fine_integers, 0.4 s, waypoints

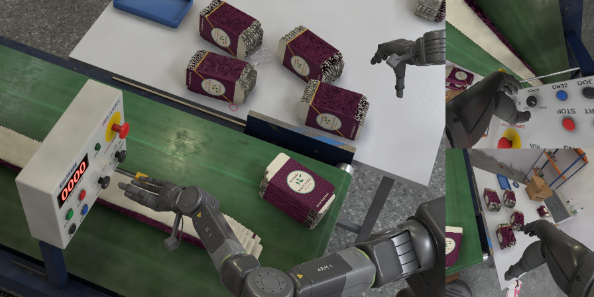R 436 6 1227, 0 0 -100, 100 0 0, 96, tips 15 -12 123, 21 106 124, 4 106 125, -13 107 122, -28 104 102. L 442 683 1059, 71 71 0, -28 28 92, 56, tips 15 -11 125, 21 -82 126, 4 -82 125, -12 -83 122, -27 -84 109. Camera -478 920 2491, 53 -28 -80, -38 -92 7
43593,581,122655,22207,22206,-19,9600,1492,-1201,12307,2112,10562,12425,393,10631,12533,-1256,10666,12164,-2816,10434,10224,44224,68251,105940,3335,17606,14820,5588,1509,-1126,12454,2098,-8228,12574,414,-8199,12545,-1244,-8282,12164,-2721,-8378,10909

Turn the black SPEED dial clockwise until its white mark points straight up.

43600,592,122651,22211,22209,-6,9600,1492,-1200,12307,2113,10562,12425,393,10631,12533,-1256,10666,12164,-2816,10434,10224,46918,71042,105554,3402,17572,14756,4105,1519,-1833,12456,2095,-7344,12576,416,-7311,12547,-1242,-7375,12166,-2725,-7482,10907
